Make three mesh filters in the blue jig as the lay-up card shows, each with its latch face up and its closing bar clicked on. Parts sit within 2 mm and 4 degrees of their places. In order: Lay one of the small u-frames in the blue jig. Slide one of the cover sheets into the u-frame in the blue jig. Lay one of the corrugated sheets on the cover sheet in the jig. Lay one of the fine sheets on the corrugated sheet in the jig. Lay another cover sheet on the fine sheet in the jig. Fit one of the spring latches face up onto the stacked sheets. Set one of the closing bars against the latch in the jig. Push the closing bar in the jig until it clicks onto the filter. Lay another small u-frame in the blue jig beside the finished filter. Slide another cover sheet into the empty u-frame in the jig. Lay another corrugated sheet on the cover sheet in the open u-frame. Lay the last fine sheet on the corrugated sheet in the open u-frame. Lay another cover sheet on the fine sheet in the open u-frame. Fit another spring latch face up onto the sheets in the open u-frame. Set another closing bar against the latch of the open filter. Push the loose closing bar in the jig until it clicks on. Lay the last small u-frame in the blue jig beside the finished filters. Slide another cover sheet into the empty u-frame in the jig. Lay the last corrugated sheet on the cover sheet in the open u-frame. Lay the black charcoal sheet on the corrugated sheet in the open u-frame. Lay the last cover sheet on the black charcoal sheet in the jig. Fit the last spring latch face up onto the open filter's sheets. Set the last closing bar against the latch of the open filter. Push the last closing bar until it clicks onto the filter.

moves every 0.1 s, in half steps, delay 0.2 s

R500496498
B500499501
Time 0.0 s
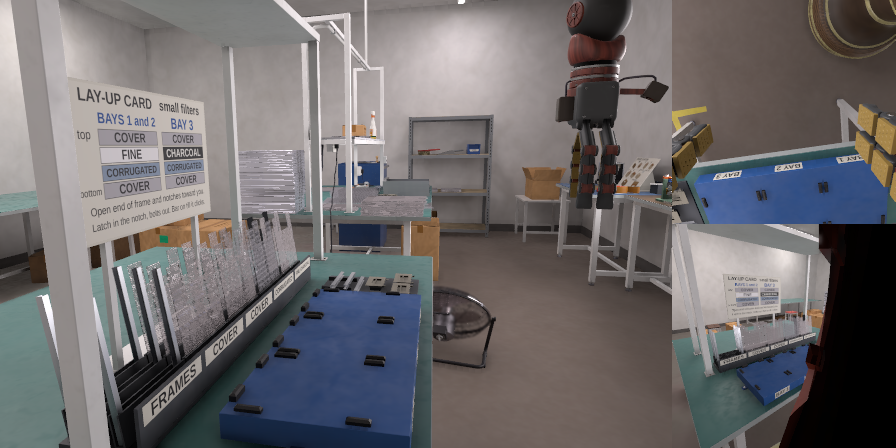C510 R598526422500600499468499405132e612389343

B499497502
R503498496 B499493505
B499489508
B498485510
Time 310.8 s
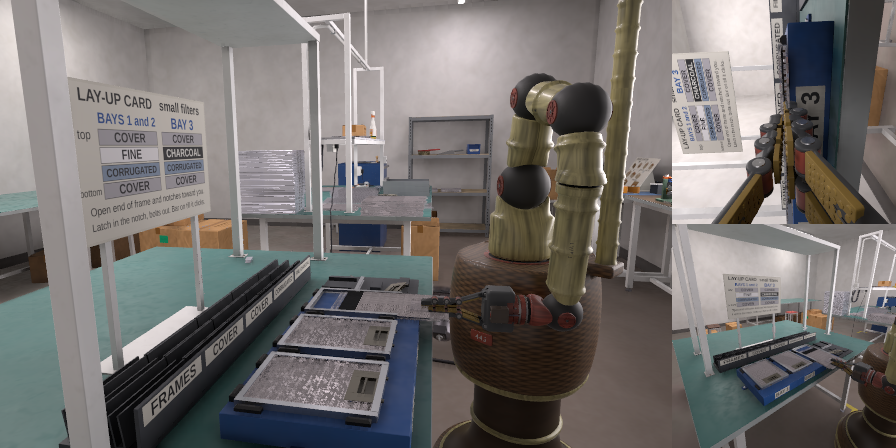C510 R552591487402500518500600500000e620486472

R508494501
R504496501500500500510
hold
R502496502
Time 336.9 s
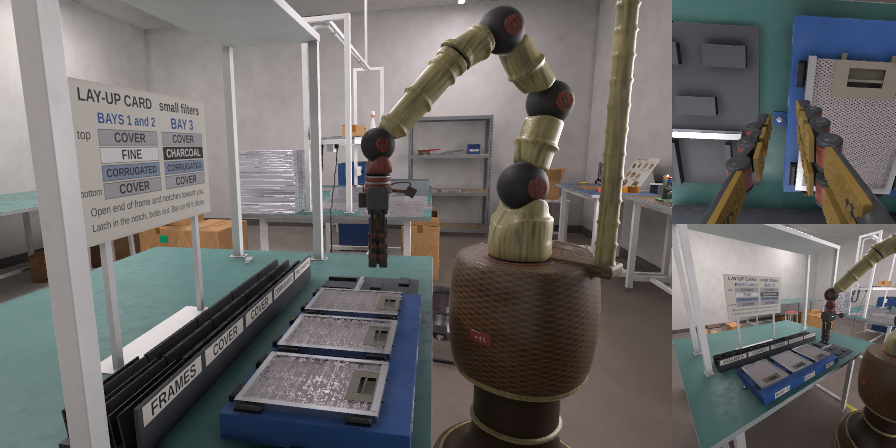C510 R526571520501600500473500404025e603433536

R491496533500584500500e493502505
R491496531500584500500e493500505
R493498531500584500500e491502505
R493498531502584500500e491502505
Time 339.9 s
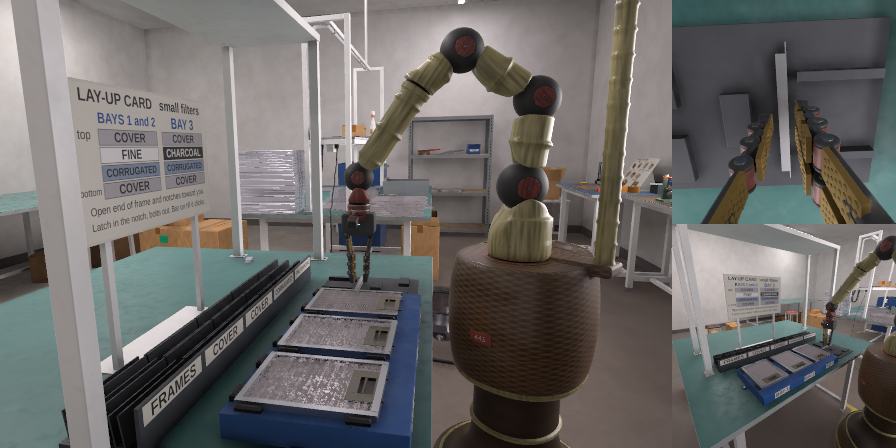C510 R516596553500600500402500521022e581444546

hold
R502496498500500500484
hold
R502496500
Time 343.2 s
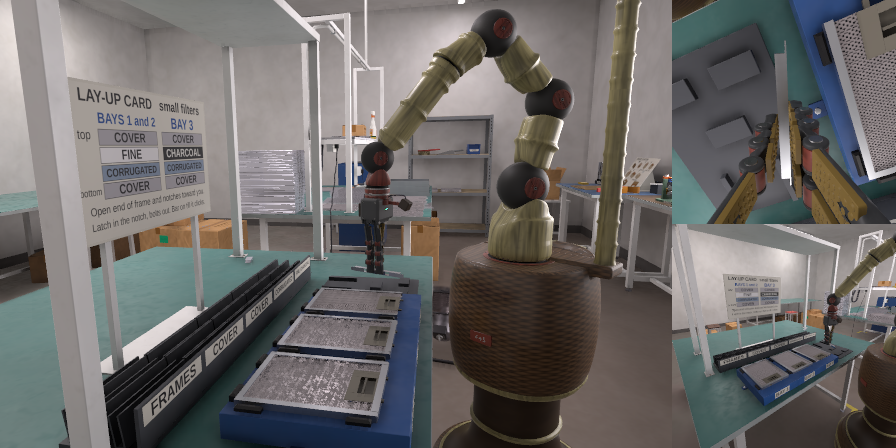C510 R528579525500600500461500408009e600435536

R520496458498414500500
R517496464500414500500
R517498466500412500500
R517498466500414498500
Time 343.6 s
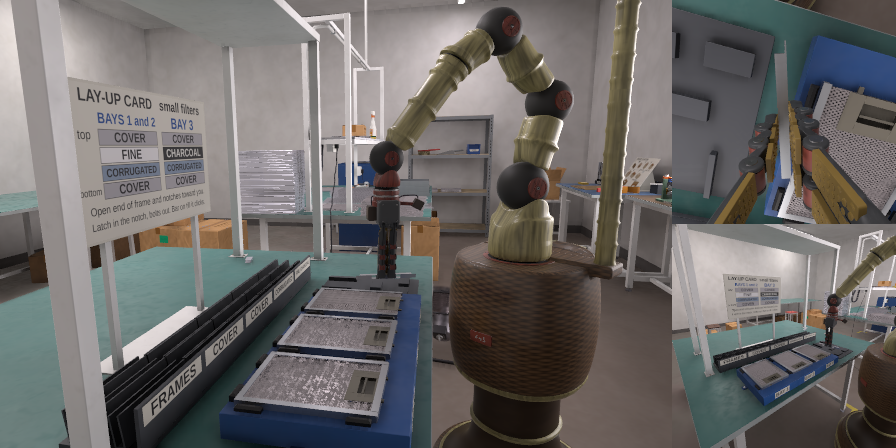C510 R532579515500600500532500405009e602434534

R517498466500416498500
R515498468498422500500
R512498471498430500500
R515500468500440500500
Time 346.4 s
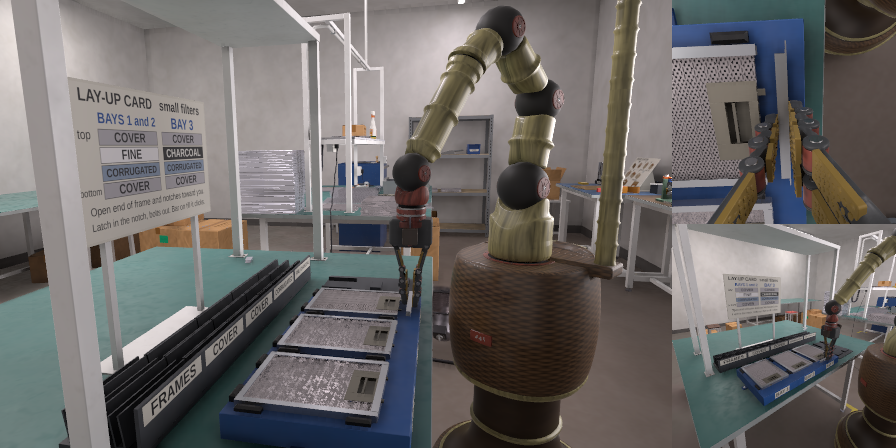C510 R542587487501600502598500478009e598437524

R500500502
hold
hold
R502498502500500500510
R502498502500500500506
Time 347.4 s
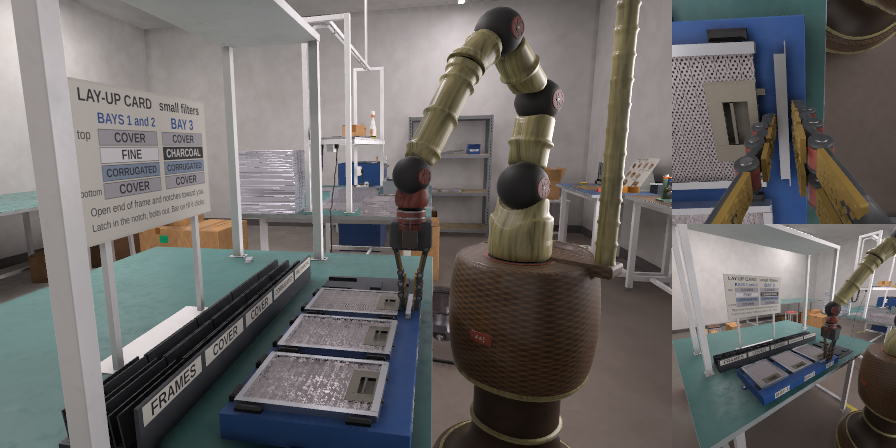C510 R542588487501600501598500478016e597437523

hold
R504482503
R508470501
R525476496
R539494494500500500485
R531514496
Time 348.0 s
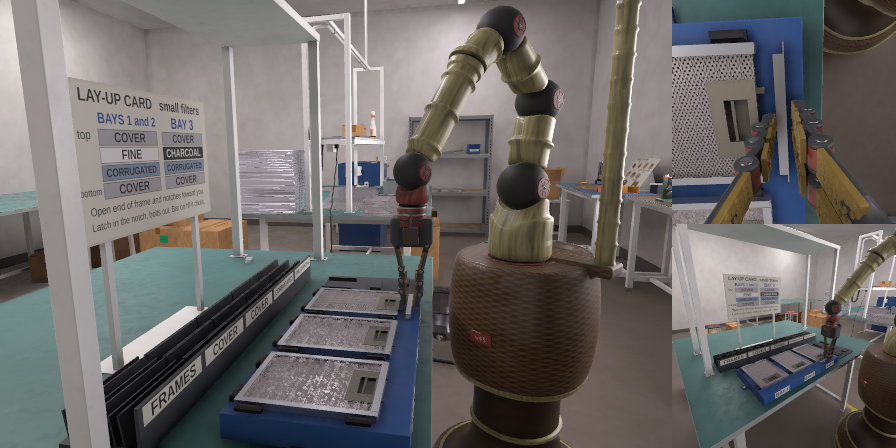C510 R543584487500600501598500478015e601436525

R510522501498500500500
R493518505
R483506508
R479500507
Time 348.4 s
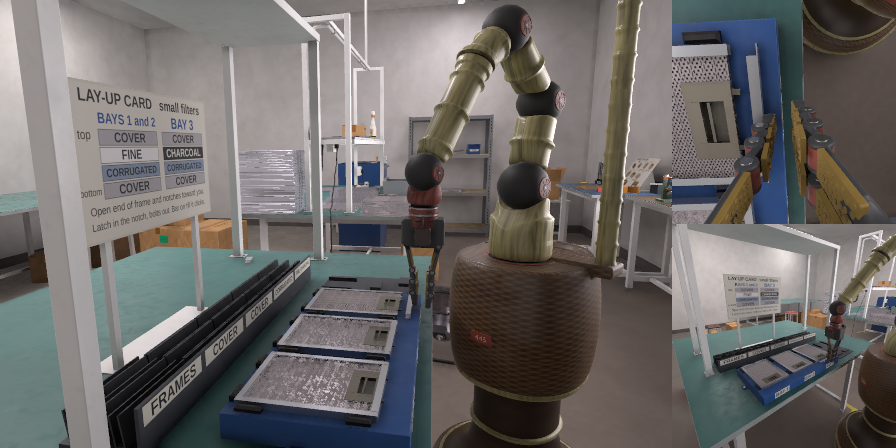C510 R548588486501600501598500479013e600437524

R479498507
R481496505
R485496504
R487498504
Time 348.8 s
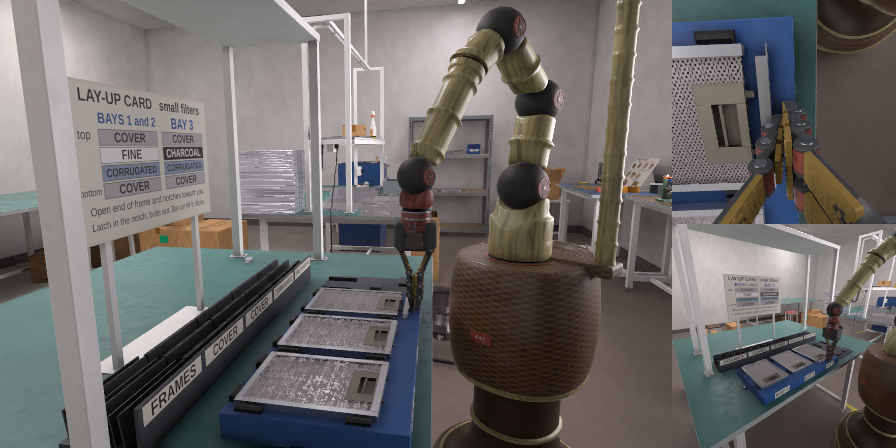C510 R543588487501600500598499478000e598437524

R487498504
R487498504
R487496504
R489496504
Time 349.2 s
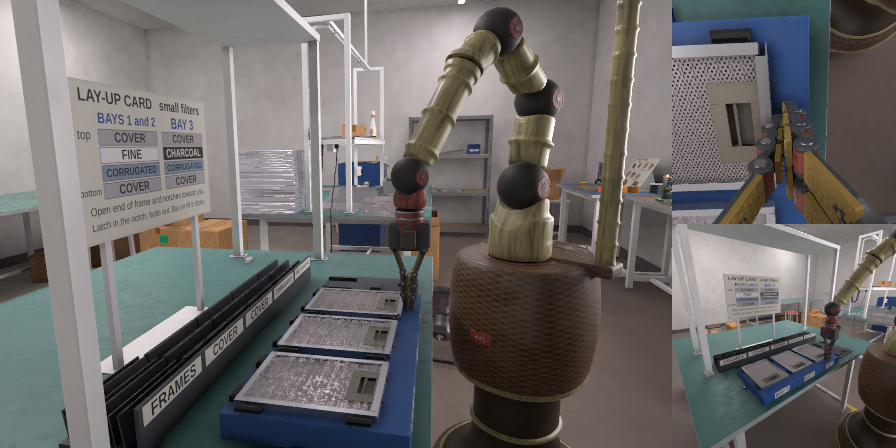C510 R540588488501600500598499478000e596438523

R485496504
hold
hold
hold
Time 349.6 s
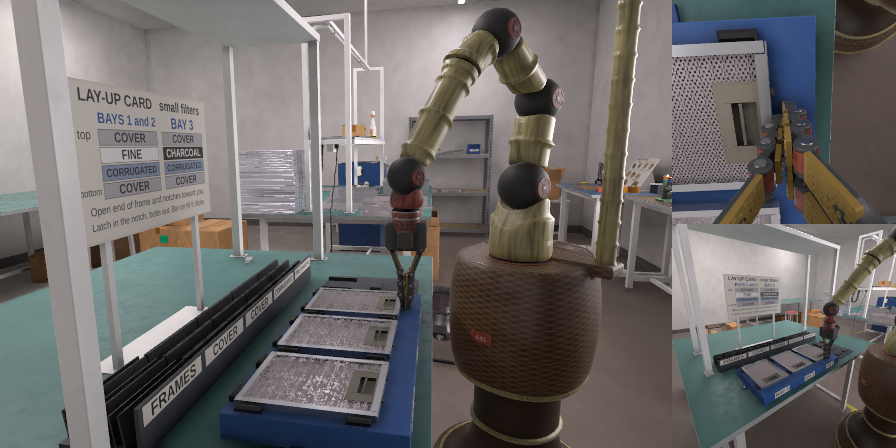C510 R539588488502600501598498479000e595438523

R502496500
R514494498499500504540
R526484500500500502540
R530474504500500502540
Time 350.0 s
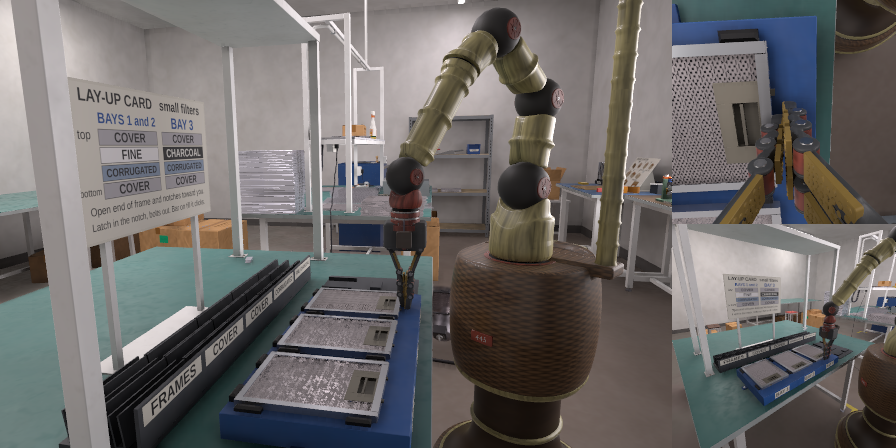C510 R540588488501600500598499478000e596438523

R516474516500500500540
R501484533500500500540
R489492547500500500540
R486496555500500500540
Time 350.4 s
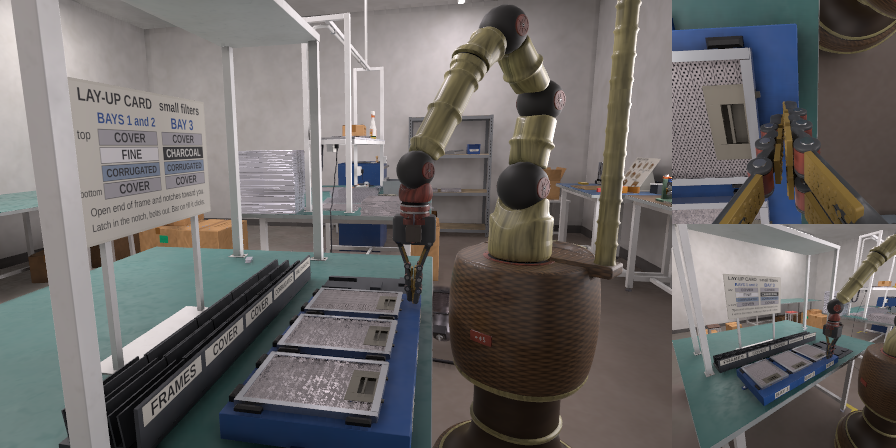C510 R543584491500600500598500478009e601435527

R493500549
R500504538
R503508521
R501508508
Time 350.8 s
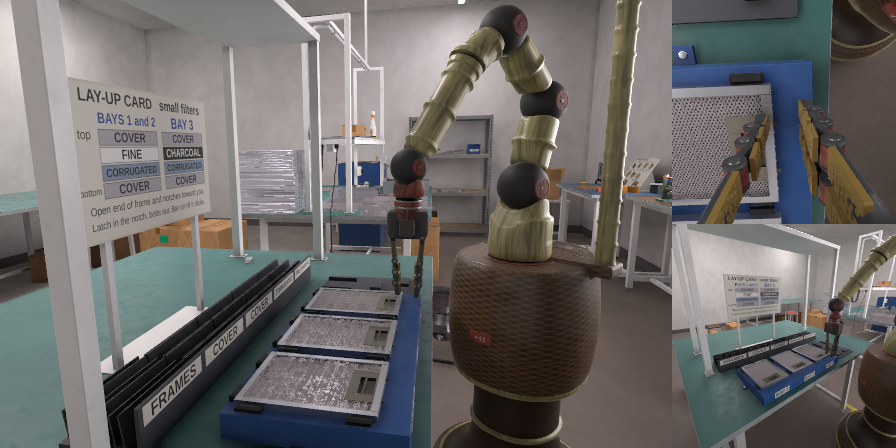C510 R542584500500600500598499478039e602435530

hold
hold
hold
hold
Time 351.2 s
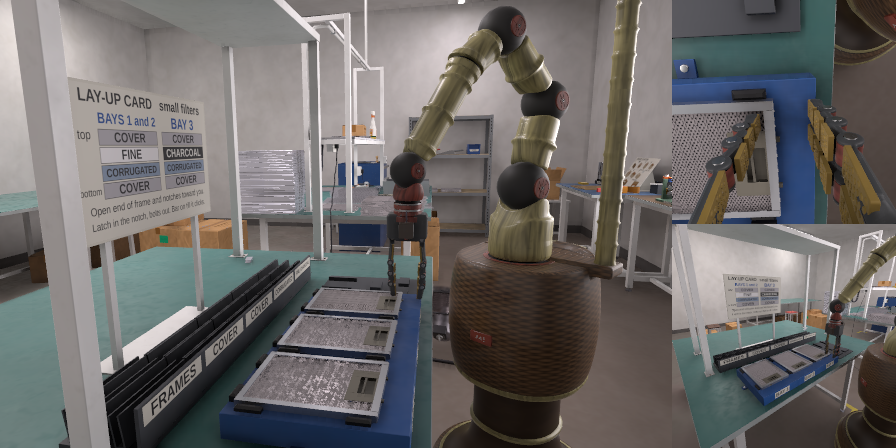C510 R542586501500600500598500479048e602435530

R502498502500500500490
hold
hold
hold
hold
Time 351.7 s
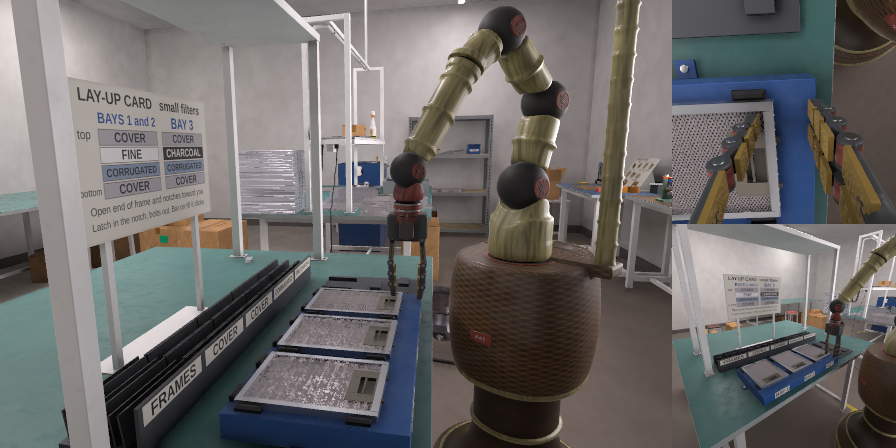C510 R542586501500600500598500478041e601435530

hold
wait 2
R498486500
R495478495500500500486
R485482480
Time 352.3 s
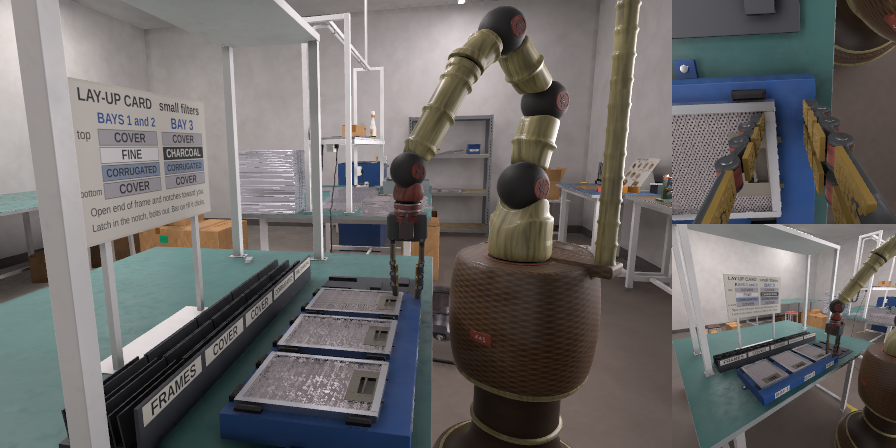C510 R542585501500600500598500478038e602435530

R479494467
R478500454
R485500453
R493500463
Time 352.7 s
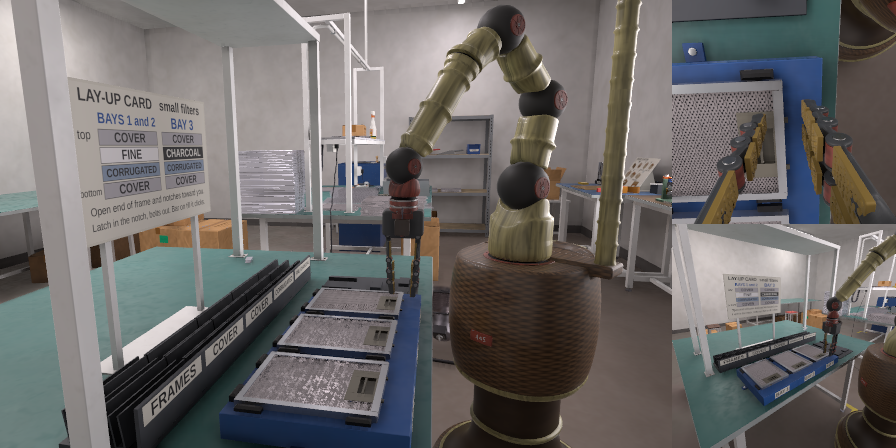C510 R538583495501600501598500479029e599436527

R498502475
R499506490
R498510498
R500510502
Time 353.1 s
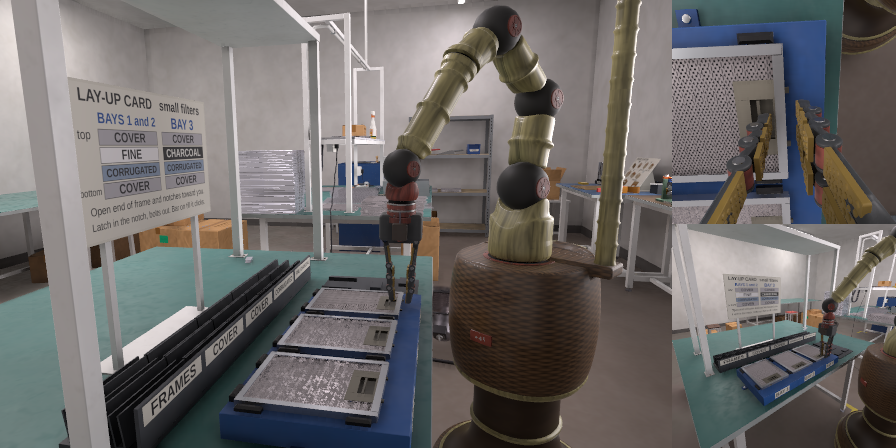C510 R536585489500600501598500478024e596437524

R502510502
hold
hold
hold
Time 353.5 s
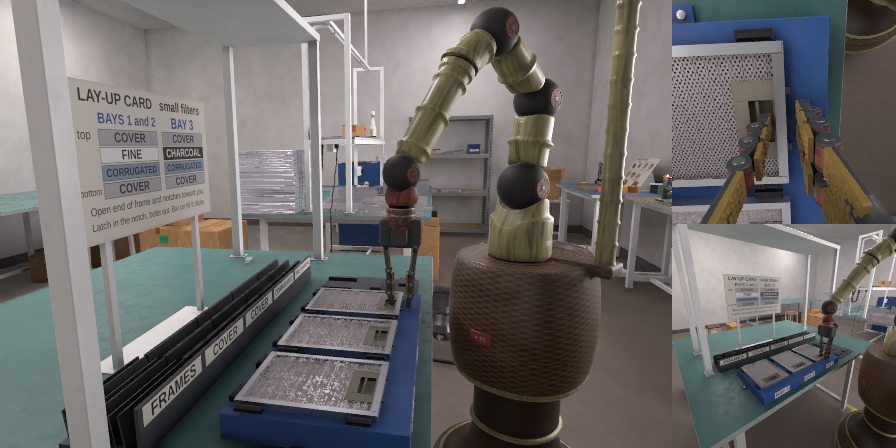C510 R536587489500600501598500479024e595438523

R500498502500500500503
hold
hold
hold
hold
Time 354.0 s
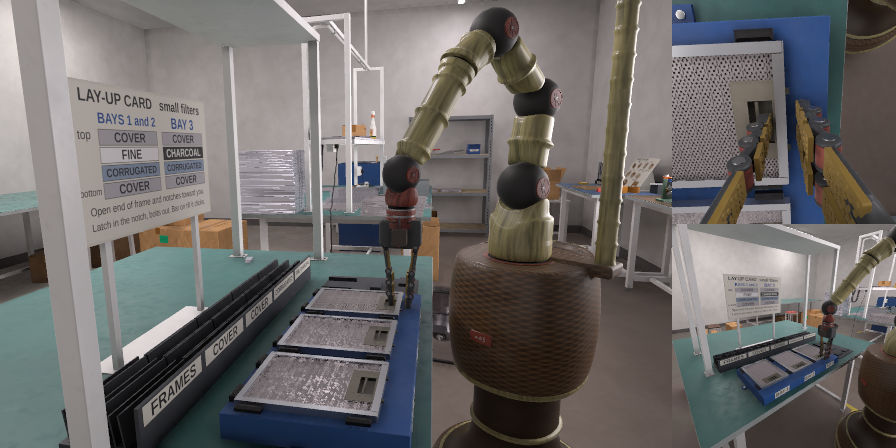C510 R536587489500600501598500478025e594438523

hold
hold
R502490502
R502480502
R502462500
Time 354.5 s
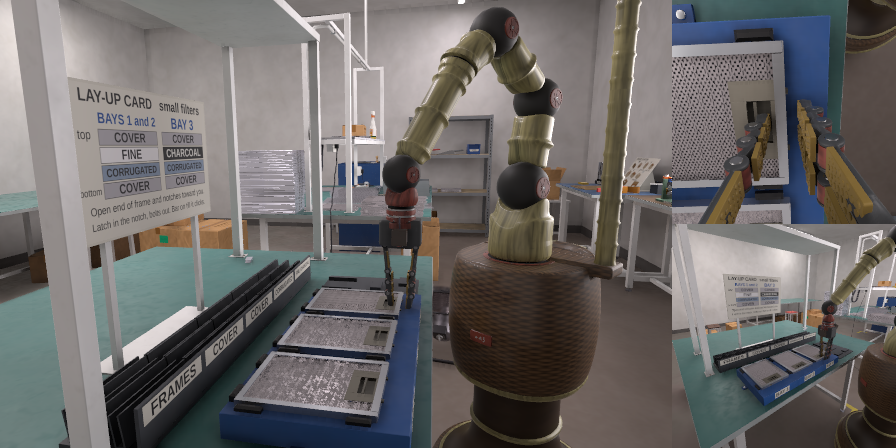C510 R536586489500600501598500479027e595437523

R504444501500500500515
R510420499
R518406499500500500540
R527402496500500500540
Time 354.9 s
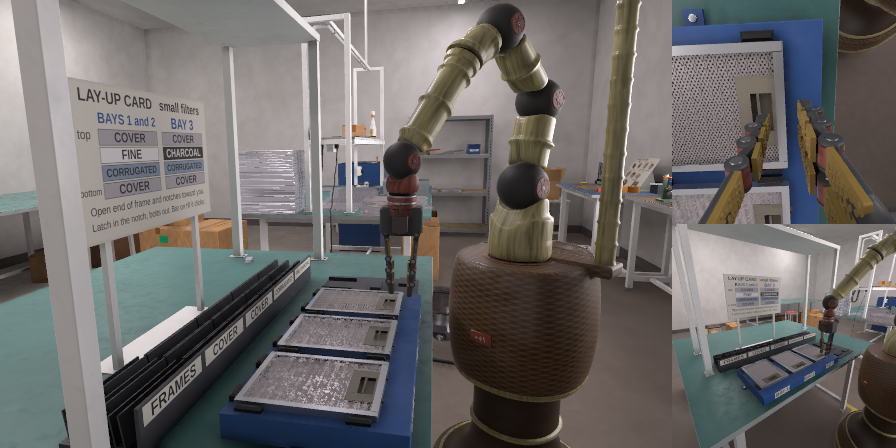C510 R537576488500600501598500478027e602433527

R531414496500500498540
R527436498500500498540
R518456499500500498534
R508478499
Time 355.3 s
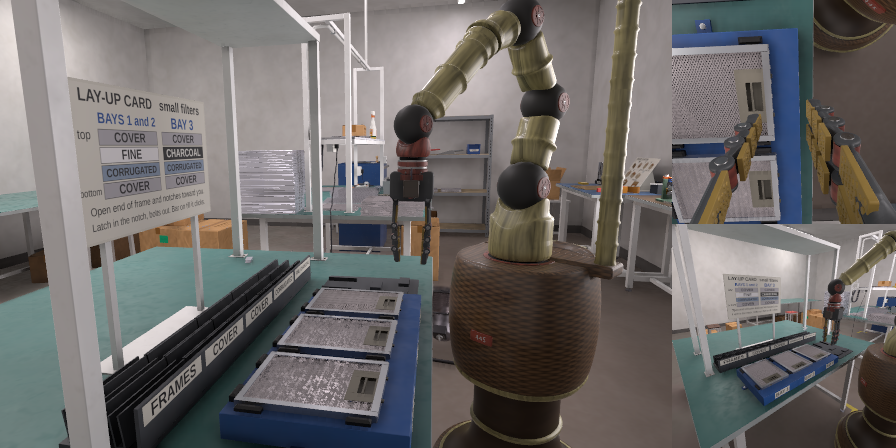C510 R543558487500600500598500479054e614428534

R502492500
Re505514505
hold
hold
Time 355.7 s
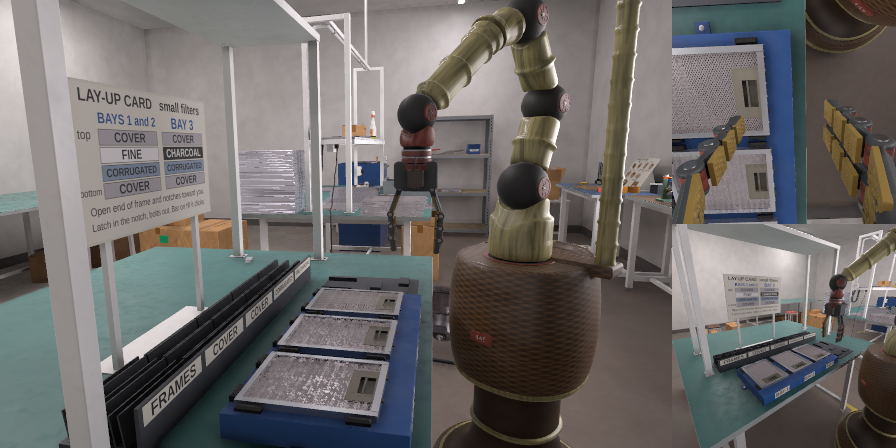C510 R544556487501600501598500478079e616428535

hold
hold
hold
hold
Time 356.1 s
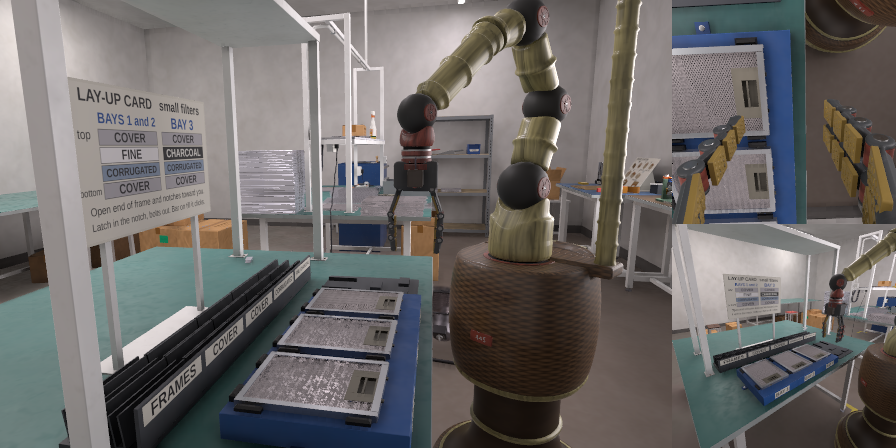C510 R544556487501600501598500478079e616429535

hold
hold
hold
hold
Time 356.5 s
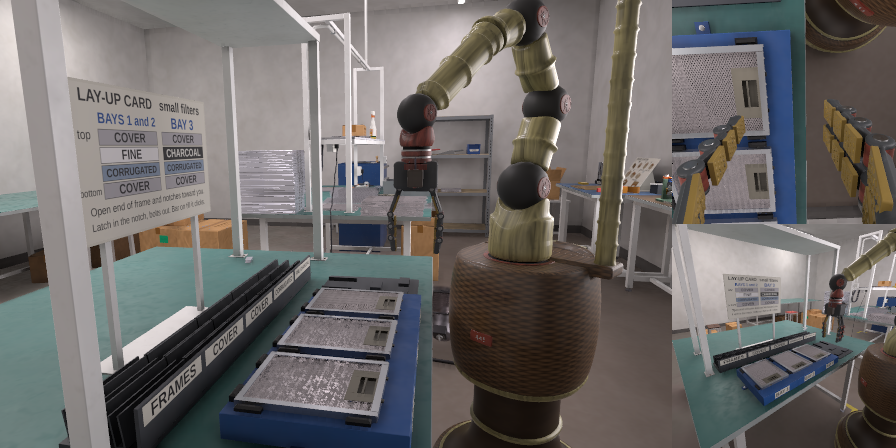C510 R544556487500600501598500478079e616429535

hold
hold
hold
hold
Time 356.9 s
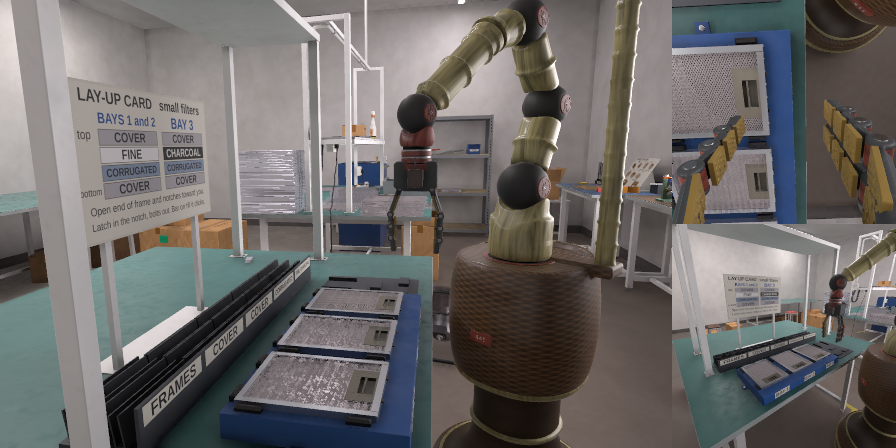C510 R544556487500600501598500478079e616429535

done
